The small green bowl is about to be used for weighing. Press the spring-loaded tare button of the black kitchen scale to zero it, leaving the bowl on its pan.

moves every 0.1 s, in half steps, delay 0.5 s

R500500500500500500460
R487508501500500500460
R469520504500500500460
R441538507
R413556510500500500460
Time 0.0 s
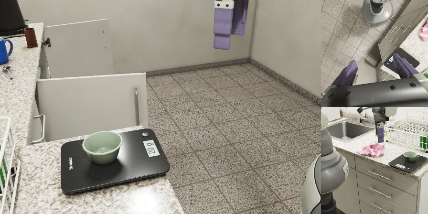C528 R534542397500600500453500412094e581434348

R395570511500500500460
R387580513502500501460
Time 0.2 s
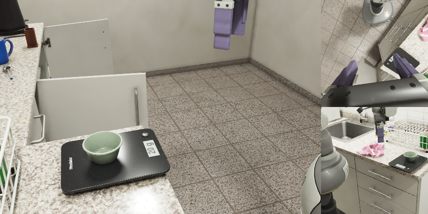C528 R534543397500600500453500412094e581434349

R388588511
R391592511
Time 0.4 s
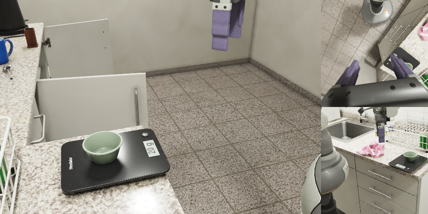C528 R529546398500600500453500412049e578435351

R395598511
R398602511
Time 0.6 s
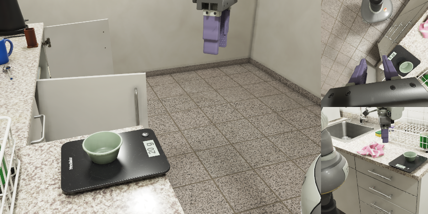C528 R523550399501600500453500412021e571437356

R408610510
R416618508
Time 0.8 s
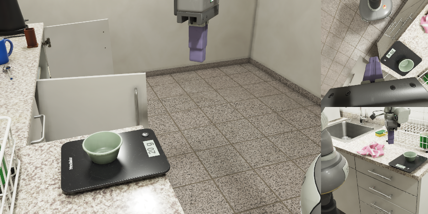C528 R514556400501600500453500412000e563441361

R434618507
R449612505
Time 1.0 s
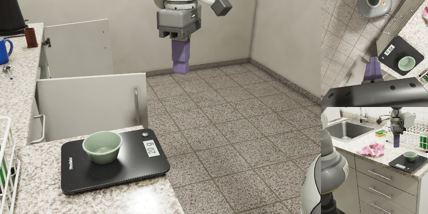C528 R504565401501600500453500412000e555446365

R469594504
R482574503
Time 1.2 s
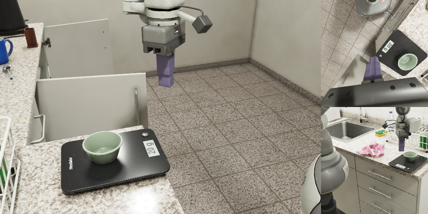C528 R497574402501600500453500412000e547452369

R492548502
R497526501
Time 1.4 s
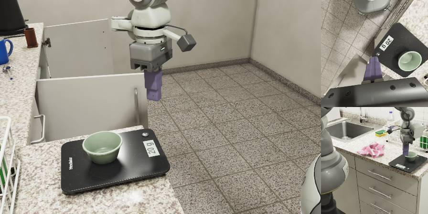C528 R493581403501600500453500412000e539459372

hold
hold
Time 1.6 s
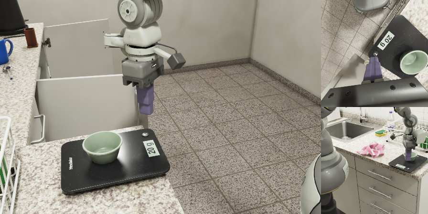C528 R490589403501600500453500412000e534465374

hold
hold
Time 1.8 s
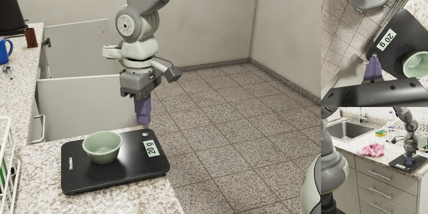C528 R489594403501600500453500412000e532468375

R500502500
R500506500
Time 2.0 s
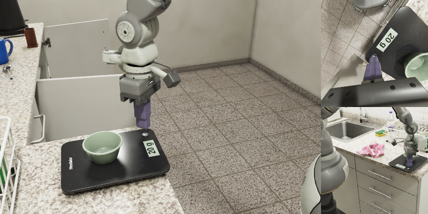C528 R488595403500600500453500412000e532469376

R500510500
R501512498
R501512498
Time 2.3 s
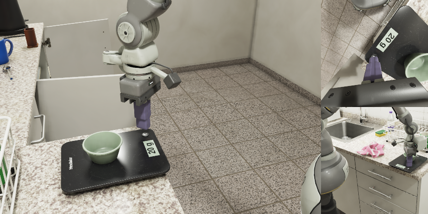C528 R489595403500600500453500412000e532469376

R501512498
R500512500
R500512500
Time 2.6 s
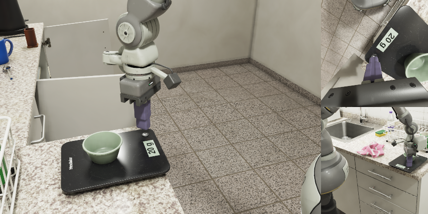C528 R488596403500600500453500412000e531469376

R500512500
R500510500
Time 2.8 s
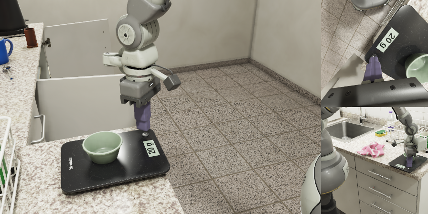C528 R489597403500600500453500412000e531470376

R500510500
R500510500
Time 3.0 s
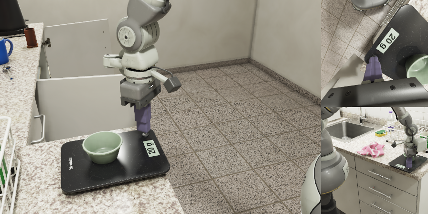C528 R489598403500600500453500412000e530471376

R500510500
R501510498
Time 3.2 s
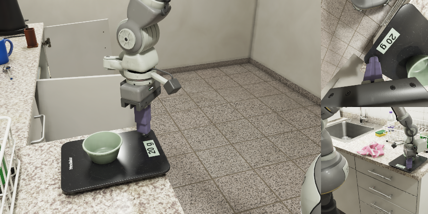C528 R489599403500600500453500412000e530471377

R501512498
R501514498
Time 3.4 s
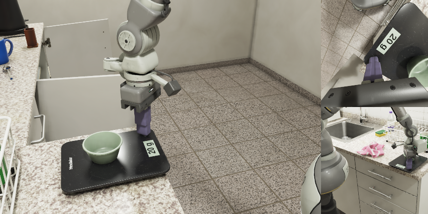C528 R488600403500600500453500412000e530472377

R500500500
hold
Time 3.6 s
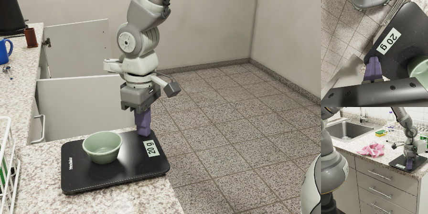C528 R488600403500600500453500412000e529472377

hold
hold
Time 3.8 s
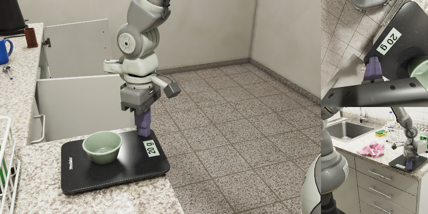C528 R488600403500600500453500412000e529472377

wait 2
R503478499
R504452498500500500540
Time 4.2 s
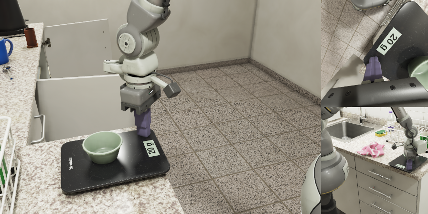C528 R488600403500600500453500412000e529472377

R508416495500500500540
R513392491500500500540
R520384487500500500540
R528390482500500500540
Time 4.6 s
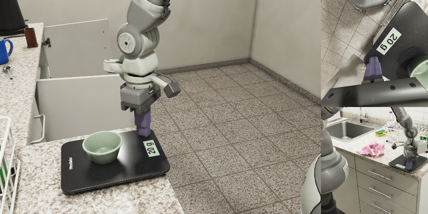C528 R488599403500600500453500412000e530472377

R531410482498500499540
R531434482498500499539
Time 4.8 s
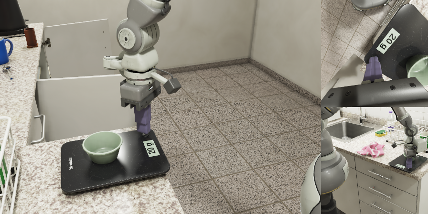C528 R489595403500600500453500412000e532468376

R522460488
R512480493
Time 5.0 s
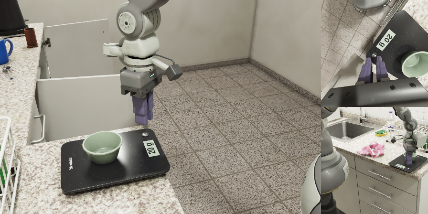C528 R490586402500600501453500412036e536462373

hold
hold
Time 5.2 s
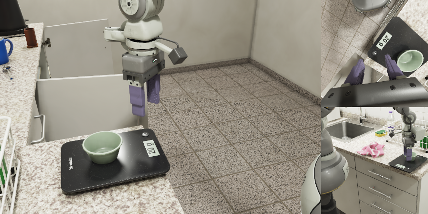C528 R493577400500600501453500412086e541457370

hold
hold
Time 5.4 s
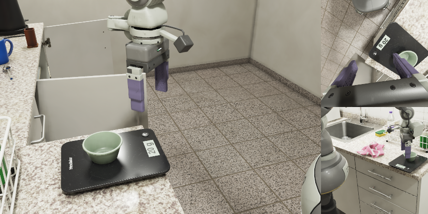C528 R494574400500600500453500412094e544454368

hold
hold
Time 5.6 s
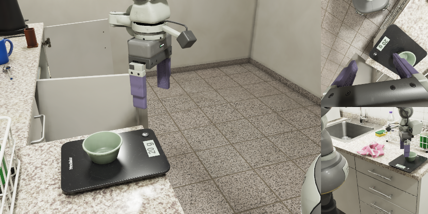C528 R495573399500600500453500412094e544453368

hold
hold
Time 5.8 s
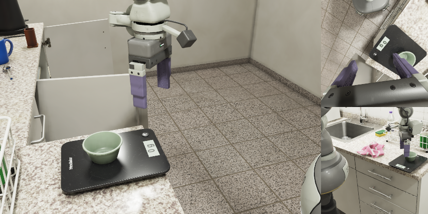C528 R495573399500600500453500412094e544453368

hold
hold
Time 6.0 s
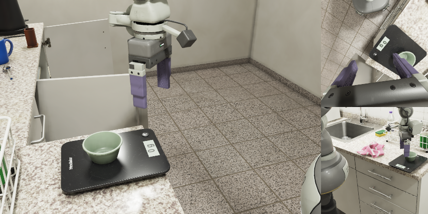C528 R495573399500600500453500412094e544453368

hold
hold
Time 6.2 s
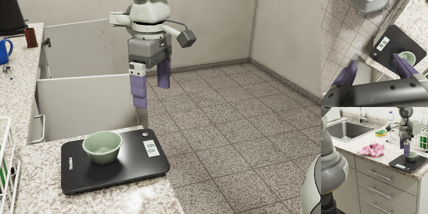C528 R495573399500600500453500412094e544453368

hold
hold
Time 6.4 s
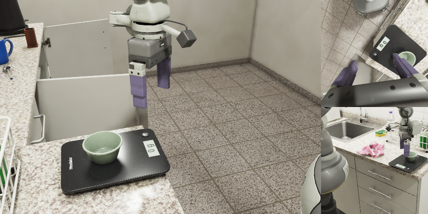C528 R495573399500600500453500412094e544453368

done
